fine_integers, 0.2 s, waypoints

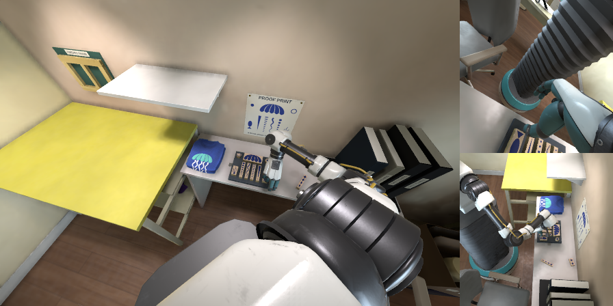R 233 -425 120, 2 0 -100, -65 76 -1, 67, tips 15 6 124, 24 87 125, 6 88 125, -10 40 66, -21 39 60. Base. Head -34 52. Camera 56 -49 806, 51 -35 -79, -57 -82 0
23304,-42536,12013,-10836,29325,-127,6677,1497,586,12424,2383,8748,12534,600,8777,12502,-988,4024,6611,-2146,3919,5956,0,0,0,-6020,8994

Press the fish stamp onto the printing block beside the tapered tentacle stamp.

23400,-42566,12113,-10820,29326,-85,6687,1502,606,12426,2406,8725,12535,596,8794,12505,-989,4026,6614,-2083,3919,5885,1,3,-2,-5991,8985
